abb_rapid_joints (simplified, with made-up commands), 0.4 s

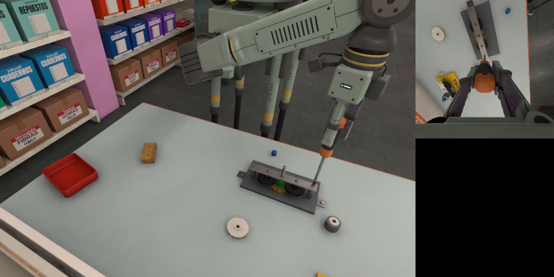R joints -12 109 -67 79 -73 115 -162, 531 424 215, 0 0 -100, -99 16 0, 30. Torso joints 598. Base. Camera 1002 440 520, -64 -45 -63, -57 82 0
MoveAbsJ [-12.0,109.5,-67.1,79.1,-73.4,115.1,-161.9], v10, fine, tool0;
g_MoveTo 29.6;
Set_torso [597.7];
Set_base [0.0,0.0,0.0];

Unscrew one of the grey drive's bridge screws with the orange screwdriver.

MoveAbsJ [-10.9,113.4,-71.3,78.6,-69.0,111.7,-114.6], v50, fine, tool0;
g_MoveTo 0.2;
Set_base [-0.1,0.0,0.0];
